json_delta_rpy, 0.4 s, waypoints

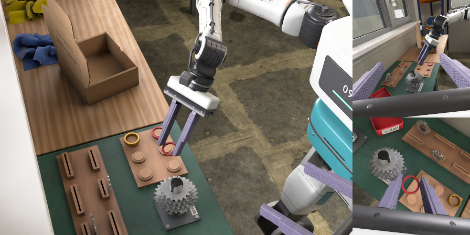R 491 -195 138, 52 23 -82, 40 -92 0, 41. L 398 145 329, 35 -93 -14, -94 -35 -4, 128. Camera 819 542 1099, -29 -62 -73, -91 42 0

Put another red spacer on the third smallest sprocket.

{"right": {"position": {"x": 25.5, "y": 88.9, "z": 11.6}, "rotation": {"roll": 0.4, "pitch": -0.2, "yaw": 16.0}, "grip": 0.28}, "left": {"position": {"x": 0.0, "y": 0.1, "z": -0.1}}}
